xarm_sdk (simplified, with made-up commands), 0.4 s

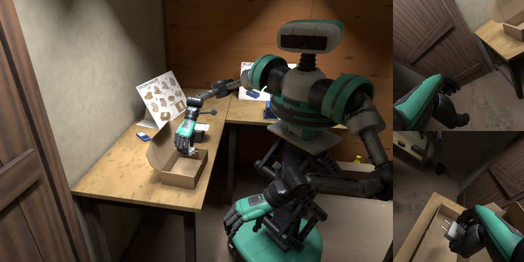R 472 -213 932, 4 3 -100, 82 58 5, 35, tips 15 18 124, 21 69 125, 4 68 125, -13 67 122, -27 64 109. L 556 283 951, 9 -4 -100, -85 52 -9, 59, tips 15 -10 124, 21 -84 125, 4 -84 125, -13 -84 122, -28 -86 109. Base. Camera 950 707 1572, -44 -77 -46, -87 50 -1
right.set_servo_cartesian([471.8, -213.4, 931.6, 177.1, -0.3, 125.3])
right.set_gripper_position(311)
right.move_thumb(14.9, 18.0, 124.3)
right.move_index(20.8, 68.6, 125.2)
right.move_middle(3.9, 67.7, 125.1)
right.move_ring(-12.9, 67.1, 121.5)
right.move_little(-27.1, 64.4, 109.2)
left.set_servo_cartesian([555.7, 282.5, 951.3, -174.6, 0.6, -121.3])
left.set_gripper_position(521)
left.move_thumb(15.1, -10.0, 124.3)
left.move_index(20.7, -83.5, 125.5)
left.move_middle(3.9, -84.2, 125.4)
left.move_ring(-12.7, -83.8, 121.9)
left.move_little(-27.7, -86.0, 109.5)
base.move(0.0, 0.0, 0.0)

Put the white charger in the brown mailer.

right.set_servo_cartesian([472.1, -212.9, 931.7, 177.1, -0.3, 125.3])
right.set_gripper_position(180)
right.move_thumb(14.8, 33.9, 121.3)
right.move_index(20.4, 60.6, 123.4)
right.move_middle(4.3, 63.1, 124.1)
right.move_ring(-12.8, 65.7, 121.2)
left.set_servo_cartesian([556.1, 282.9, 950.9, -174.7, 0.6, -121.3])
left.set_gripper_position(523)
left.move_thumb(15.1, -10.2, 124.7)
left.move_index(20.5, -83.4, 125.4)
left.move_middle(3.9, -84.4, 125.2)
left.move_little(-27.7, -85.9, 109.5)
base.move(-5.7, -31.7, 7.2)
